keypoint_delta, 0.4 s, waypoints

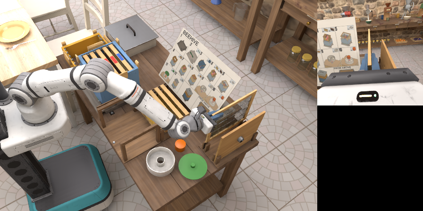R 255 1012 737, 81 26 53, 55 0 -84, 8. Base. Camera 1288, 0 79 61, 100 0 0

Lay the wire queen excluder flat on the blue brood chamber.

R442414489509432501499419516 B500500500
